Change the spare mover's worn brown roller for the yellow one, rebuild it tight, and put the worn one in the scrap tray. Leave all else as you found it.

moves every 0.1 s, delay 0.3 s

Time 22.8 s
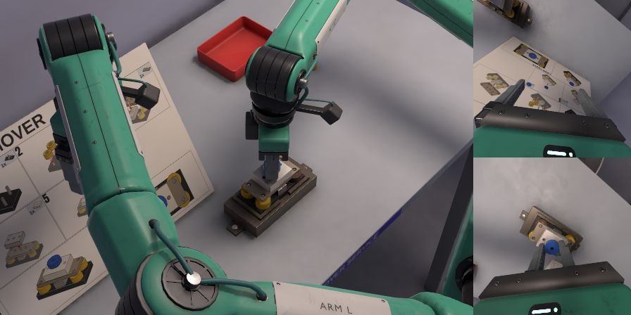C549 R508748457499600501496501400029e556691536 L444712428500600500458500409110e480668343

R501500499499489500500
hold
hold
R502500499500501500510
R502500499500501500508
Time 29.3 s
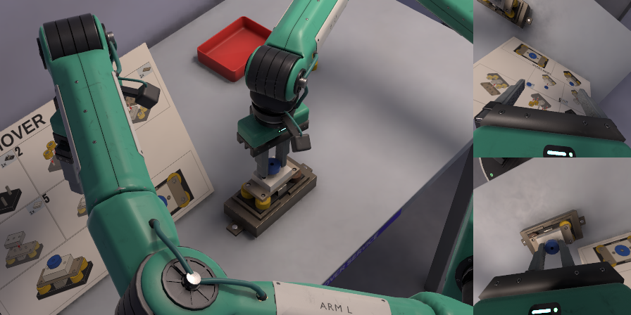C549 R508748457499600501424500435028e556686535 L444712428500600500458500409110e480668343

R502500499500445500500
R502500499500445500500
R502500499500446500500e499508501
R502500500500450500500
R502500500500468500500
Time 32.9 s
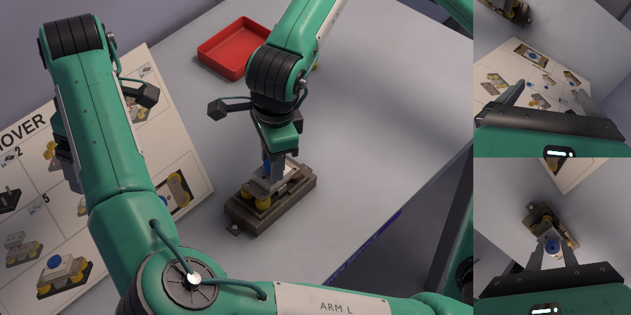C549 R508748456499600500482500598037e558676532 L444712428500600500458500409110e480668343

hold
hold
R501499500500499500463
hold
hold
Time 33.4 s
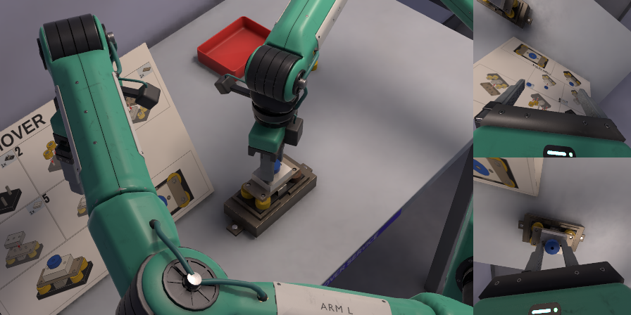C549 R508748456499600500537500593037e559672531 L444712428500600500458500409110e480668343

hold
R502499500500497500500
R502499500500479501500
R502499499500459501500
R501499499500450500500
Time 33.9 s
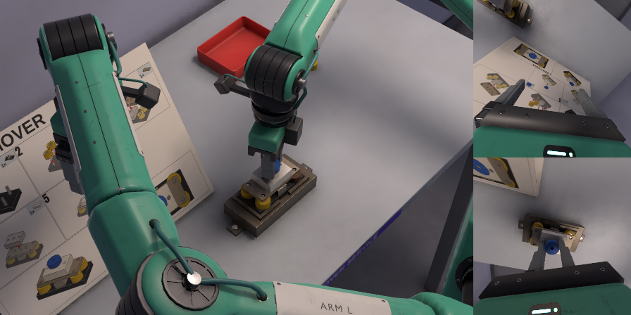C549 R508748456500600500536500593028e559672531 L444712428500600500458500409110e480668343

R501499499500449500500e497512503
R501499499499449500500
R501499499500449500500
R501499499499449500500e498512503
R501499499499449501500
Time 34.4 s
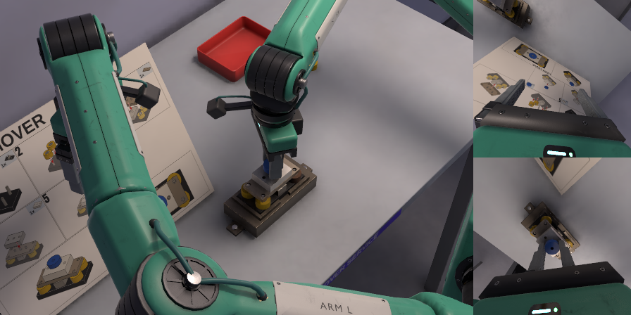C549 R508748457499600500467499594028e558677533 L444712428500600500458500409110e480668343

R502499499500449501500
R502500499500449500500
R501500499499449500500e498510501
R501500499499449500500
R502500499500449500500
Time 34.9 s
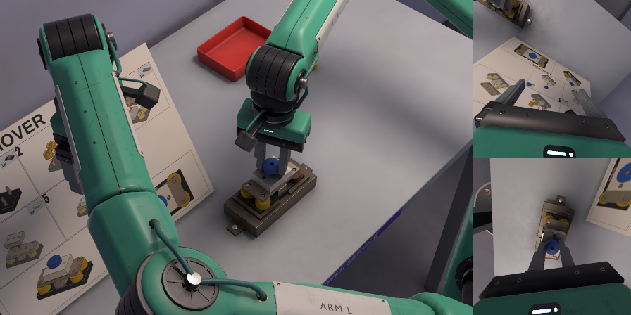C549 R508748457499600501403499526028e557682534 L444712428500600500458500409110e480668343

R502500499500449500500
R502500499500449500500
R502500499499449500500e499508501
R502500499499449500500
R502500500500450500500
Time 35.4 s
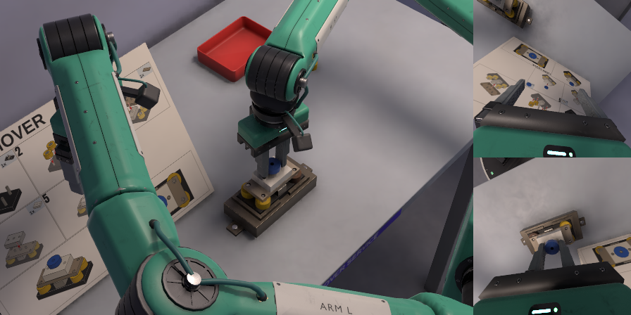C549 R508748457499600500425500434028e556688535 L444712428500600500458500409110e480668343

R502500500500450500500
R502500499500449500500e498508500
R502500500500449500500
R502499500500453500500
R502498500500471500500
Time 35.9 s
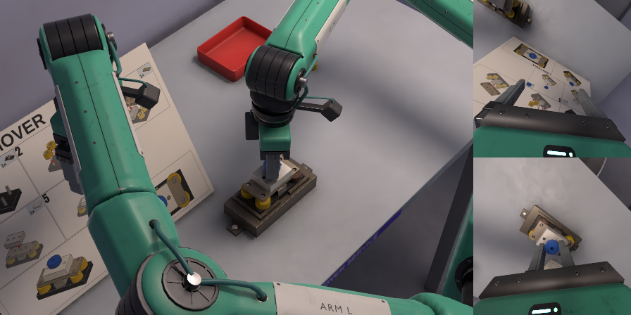C549 R508748457499600500511500401028e556692536 L444712428500600500458500409110e480668343

R502497500500490500500
R502496500
R502495500
hold
hold
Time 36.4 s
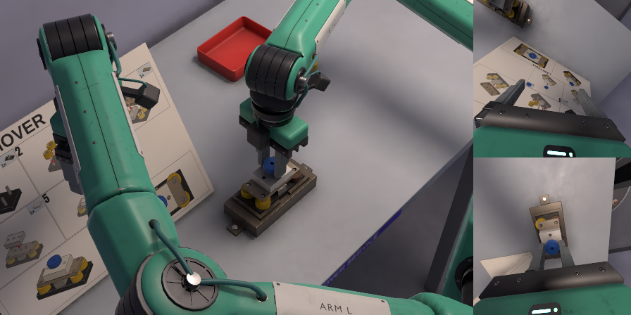C549 R508748456499600500570500428028e556695536 L444712428500600500458500409110e480668343

hold
hold
hold
R502494500
R503489501500502500500
R506488507500509500500
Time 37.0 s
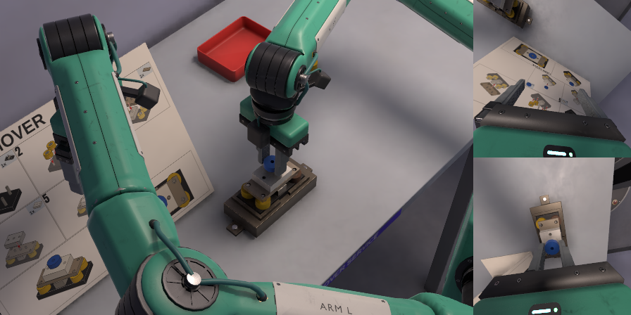C549 R508747457499600500569500428028e556694536 L444712428500600500458500409110e480668343

R510492514500517500500e514491510
R516500523500527500500e523495518
R522509530500535500500
R526517535500541500500
R527522537500544499500
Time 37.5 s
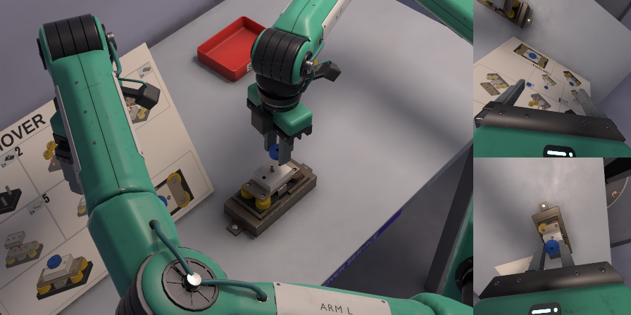C549 R511743461499600500554500416028e559691539 L444712428500600500458500409110e480668343

R526524536500544499500
R525526534500542499500e539512521
R522527530500536500500e536512517
R518526523500529500500e527513511
R511524515500519500500
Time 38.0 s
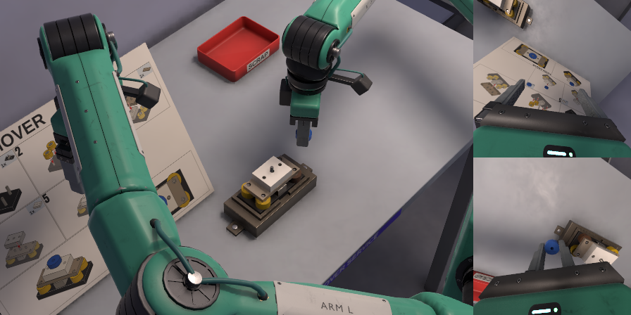C549 R525754481499600500478500403028e579696553 L444712428500600500458500409110e480668343

R506520507500510500500
R503514502
R501509500501501500500
hold
R500500499500500500518
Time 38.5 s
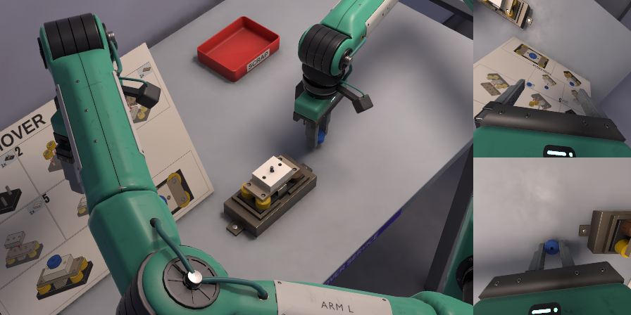C549 R531768490499600499441499419028e592702559 L444712428500600500458500409110e480668343

hold
hold
hold
hold
R501499500
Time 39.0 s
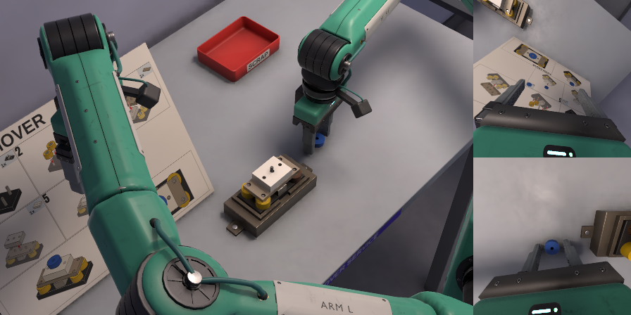C549 R531769490500600500441500419046e592703559 L444712428500600500458500409110e480668343

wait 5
R500499499
R500499498
hold
hold
hold
R501493500
R500485499500501500500
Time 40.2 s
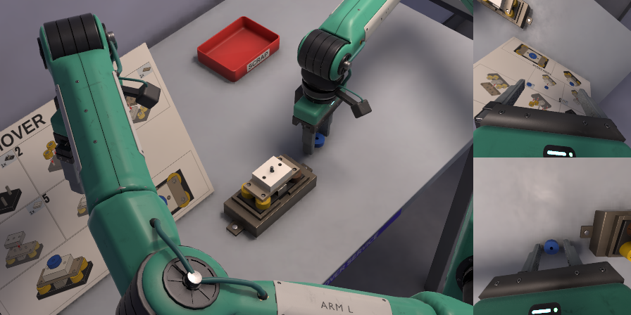C549 R531769490500600500441500419046e592703559 L444712428500600500458500409110e480668343

R498473496500506500500
R495464491500513500500e491481495
R488462481500526500500e479477490
R482465472500539500516e468476484
R479472468500546500500
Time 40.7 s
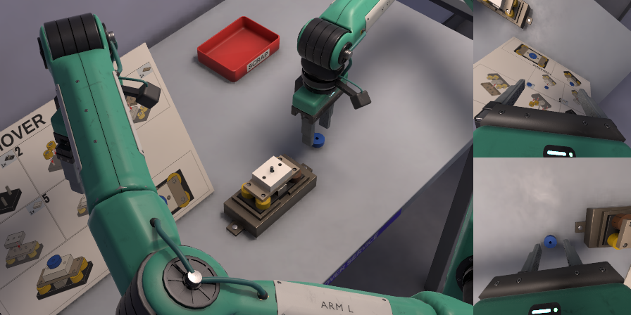C549 R530761489499600500436499423046e592701559 L444712428500600500458500409110e480668343

R479479467500548500500
R479484467500548500500
R479487468500548500500e467482475
R480491469500546500500e470483475
R482495472500542500500e474488477
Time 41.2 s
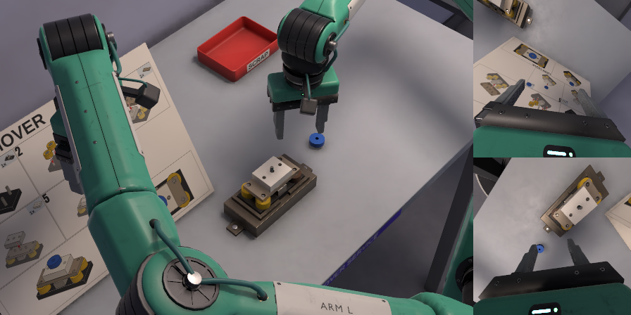C549 R520745473499600500400499491062e576688550 L444712428500600500458500409110e480668343

R485501477499534500500e479494481
R489505482499526501500
R494507490500516501500
R498508496500507500500
R500505499
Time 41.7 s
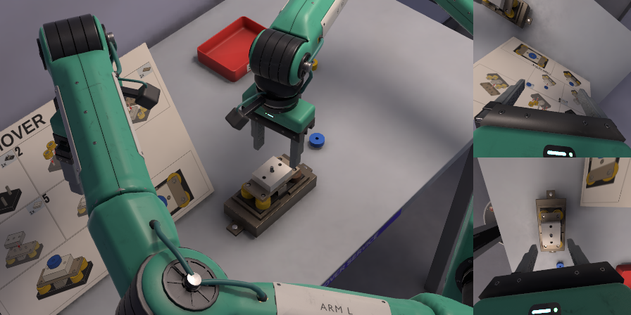C549 R510743458500600500422500563062e560680536 L444712428500600500458500409110e480668343

hold
hold
hold
hold
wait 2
R502499500
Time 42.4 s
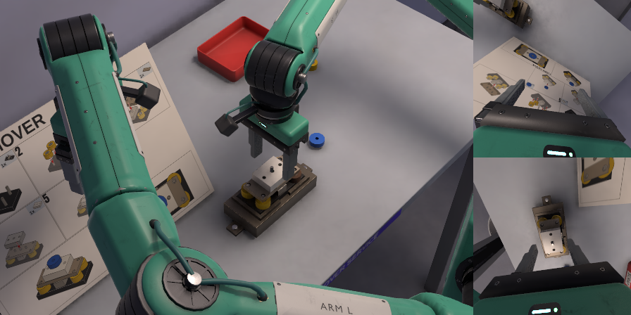C549 R508746456500600500429500570062e557681534 L444712428500600500458500409110e480668343

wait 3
R501505501
R501511501500501501500
R501517500
R501519500
R501515500
R501509500
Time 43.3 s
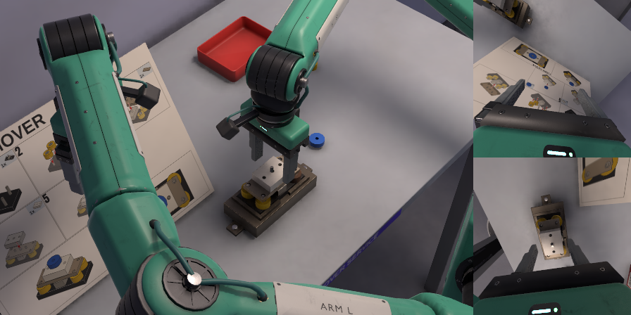C549 R508749457499600500430499571062e557682534 L444712428500600500458500409110e480668343

hold
hold
R501499500500500500460
R501500500500500500460
R501500500500500500460
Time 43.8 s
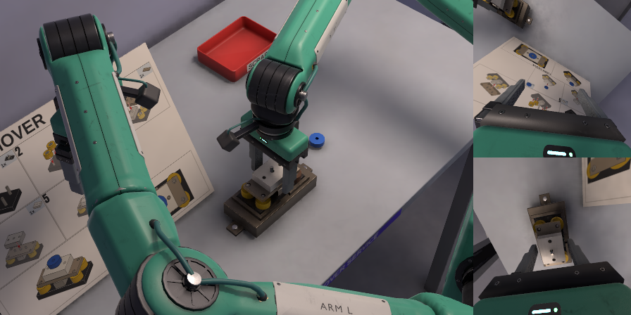C549 R508755457499600500430499571062e556686535 L444712428500600500458500409110e480668343

R501500500500500500490
R501500500500500500490
R501500500500500500490
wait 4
R501496500
R501493500
R501488499
R502484499
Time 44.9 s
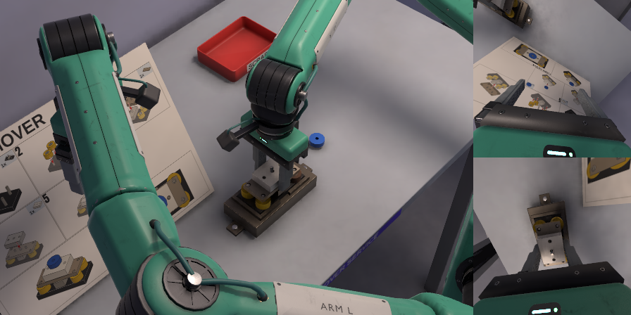C549 R508755457499600500430499571045e556686535 L444712428500600500458500409110e480668343

R501480500
R501479500
R501483500
R501490500
R501495500
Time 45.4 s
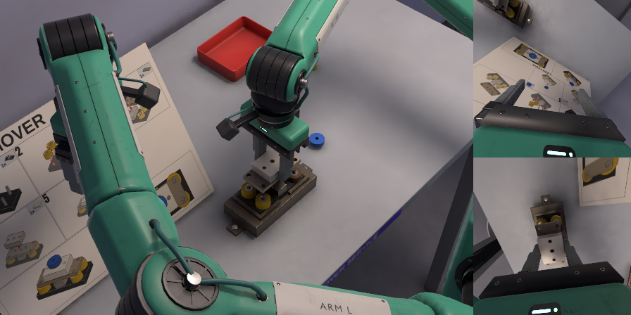C549 R508747457499600500430500571045e557683535 L444712428500600500458500409110e480668343

hold
hold
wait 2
R501494502
R500489506e504494501
R497491516
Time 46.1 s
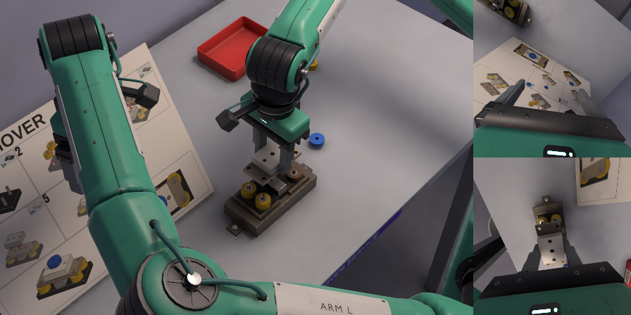C549 R509744457499600500430500571045e558681534 L444712428500600500458500409110e480668343

R494498527
R491508538
R489517545
R489525545
R489529541
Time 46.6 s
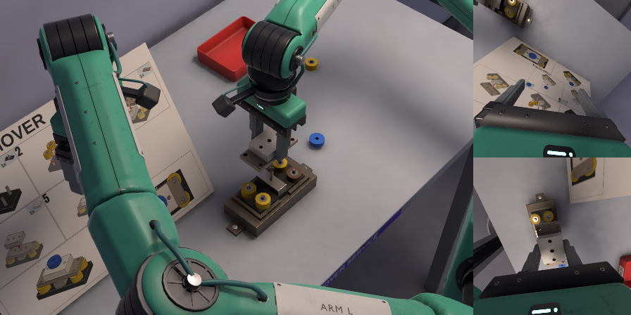C549 R507741463499600500430500571045e562680538 L444712428500600500458500409110e480668343

R492534533e508519510
R495535524e504517506
R497531514
R499525506501500501500
R500517501
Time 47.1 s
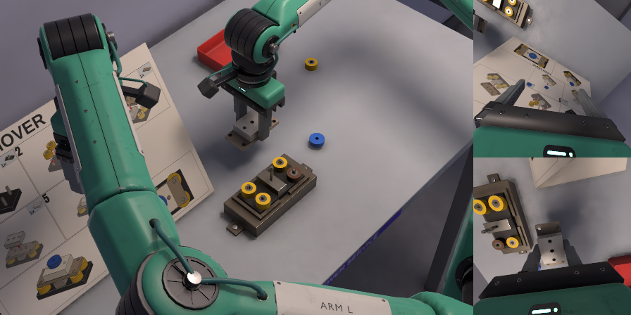C549 R500756486500600499430500571045e570690547 L444712428500600500458500409110e480668343

R501510499
hold
R501500499500500500517
hold
hold
